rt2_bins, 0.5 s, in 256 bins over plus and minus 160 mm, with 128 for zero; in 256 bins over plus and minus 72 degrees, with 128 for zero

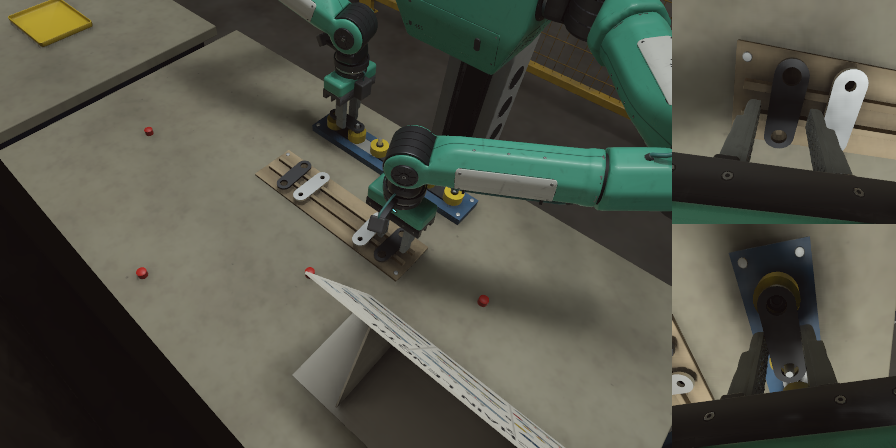R 368 -73 60, 1 -1 -100, -100 0 -1, 29. L 538 195 41, -1 -1 -100, 1 -100 1, 41. Base. Camera 987 446 742, -45 -40 -80, -68 73 2

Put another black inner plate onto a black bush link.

0 128 128 123 128 128 128 212 128 128 118 128 128 128 160 128 128 128
